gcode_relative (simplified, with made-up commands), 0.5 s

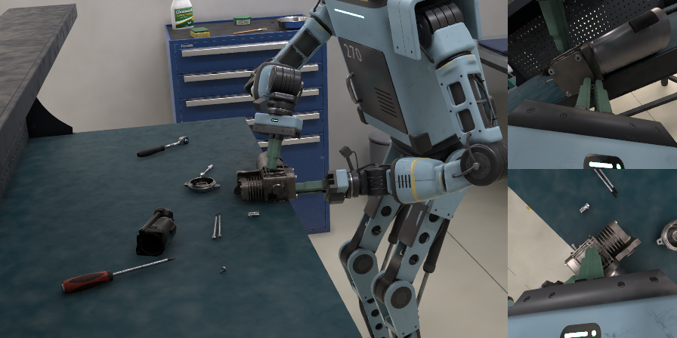R 414 127 91, 32 30 -90, 72 -70 2, 0. L 344 116 11, 97 -24 0, -19 -76 -62, 9. Base. Camera 969 1721 697, -29 -89 -34, -95 32 -5

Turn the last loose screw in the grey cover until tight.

T2 G91 G1 X0.0 Y-0.2 Z-0.2 A-11.0 B1.4 C0.3 S23.8
